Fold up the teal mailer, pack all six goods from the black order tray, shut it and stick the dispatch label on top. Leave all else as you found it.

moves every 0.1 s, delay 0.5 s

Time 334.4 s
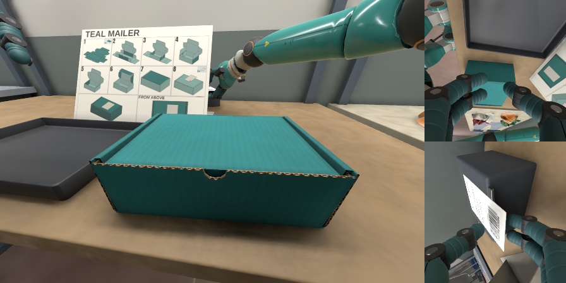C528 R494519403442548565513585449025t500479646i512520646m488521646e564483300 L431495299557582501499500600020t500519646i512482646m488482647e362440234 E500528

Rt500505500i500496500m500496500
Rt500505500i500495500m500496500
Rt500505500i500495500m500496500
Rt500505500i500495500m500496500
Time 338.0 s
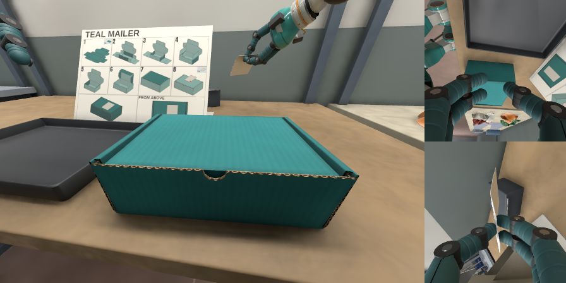C528 R528490381445548568511585448000t500494645i512508646m488510647e608466284 L431495299557582501499500600020t500519646i512482646m488482647e362440234 E500528

R493499455500506500500e504503495
R494499464500504500500e502502498
R495500475500503500500e500502501
R497500487
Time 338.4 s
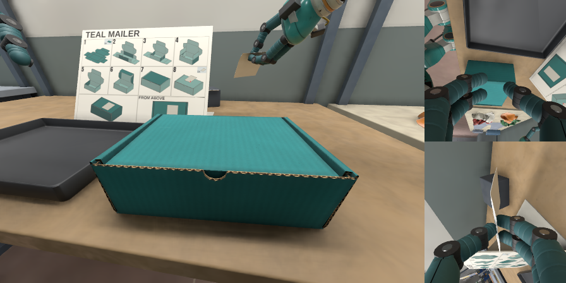C528 R526490356452548573505585447000t500494645i512508646m488510647e618466274 L431495299557582501499500600020t500519646i512482646m488482647e362440234 E500528

hold
R500501500499500500500
hold
hold
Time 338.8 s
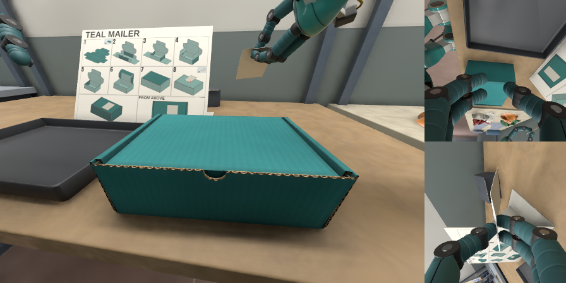C528 R523490339458548577501585448000t500494645i512508646m488510647e619466273 L431495299557582501499500600020t500519646i512482646m488482647e362440234 E500528

B499500500
B492501498
B479501495
R499498497 B465501492
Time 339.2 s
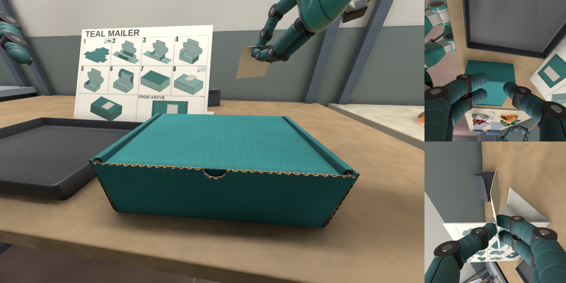C528 R523490337459548577500585447000t500494645i512508646m488510647e619466273 L431495299557582501499500600020t500519646i512482646m488482647e362440234 E500528

B454502489
B445503487
B441503486
B442503487
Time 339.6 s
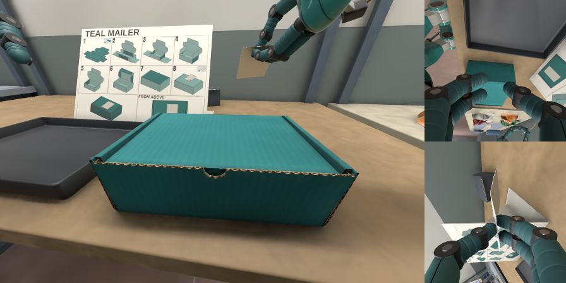C529 R523490337459549577500585447000t500494645i512508646m488510647e619466272 L431495299557582500499500600020t500519646i512482646m488482647e362440234 E500528

B445503487
B453503489
B464502491
B477501494
